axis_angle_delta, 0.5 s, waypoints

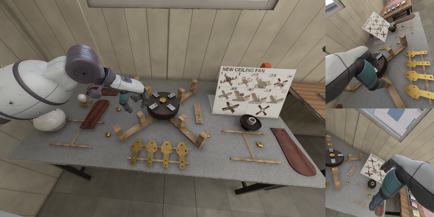R 497 -337 511, 0 0 -100, 100 0 0, 119, tips 21 -14 152, 30 130 154, 6 130 155. L 549 186 225, 0 1 -100, -62 78 1, 23, tips 21 -27 153, 23 -85 154, 9 -54 93. Base. Camera 218 13 613, 66 11 -75, 16 -99 0

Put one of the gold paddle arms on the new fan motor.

right position: 0.0 0.0 0.0; rotation: -0.96 0.26 -0.13 0.1
left position: -12.3 0.7 -16.2; rotation: -0.01 0.00 -1.00 33.4; gripper: 2.0; thumb: 0.0 -0.3 0.0; index: 0.0 -0.1 0.0; middle: -0.1 0.0 0.1
